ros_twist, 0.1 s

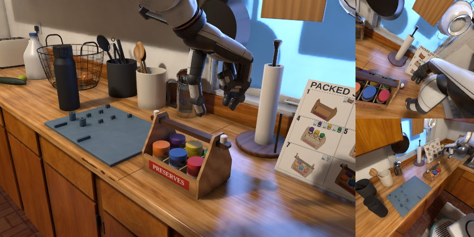R 764 -164 268, 7 0 -100, 100 7 7, 60, tips 21 26 177, 34 107 178, 9 107 178, -14 57 93, -31 56 84. Base. Camera 392 -695 495, 42 82 -38, 89 -45 2

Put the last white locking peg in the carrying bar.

twist: {linear: {x: -0.093, y: -0.037, z: 0.005}, angular: {x: 0.00, y: 0.00, z: 0.00}}
gripper: {position: 0.060}
thumb: {thumb_x: 0.000, thumb_y: 0.000, thumb_z: 0.000}
index: {index_x: 0.000, index_y: 0.000, index_z: 0.000}
middle: {middle_x: 0.000, middle_y: 0.000, middle_z: 0.000}
ring: {ring_x: 0.000, ring_y: 0.000, ring_z: 0.000}
little: {little_x: 0.000, little_y: 0.000, little_z: 0.000}
cmd_vel: {linear: {x: 0.000, y: 0.000}, angular: {z: 0.00}}
